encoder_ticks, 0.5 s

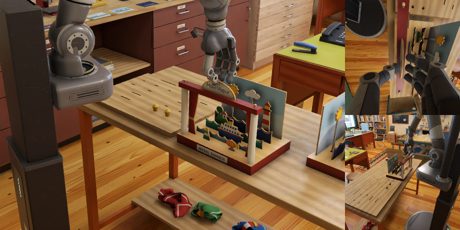R joints 2 15 -26 120 5 49 -69, 496 -179 308, 13 4 -99, 95 28 13, 13, tips 0 -19 176, 30 17 178, 0 17 178, -30 17 178. Torso joints 873. Base. Camera -412 -1423 917, 45 77 -44, 86 -50 0
2072,2221,1755,3413,2104,2603,1266,13,0,-19,176,30,17,178,0,17,178,-30,17,178,873,0,0,2048

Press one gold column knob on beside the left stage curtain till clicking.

2085,2105,1720,3415,1986,2723,1246,13,0,-19,176,30,16,178,0,16,178,-30,16,178,873,0,0,2048
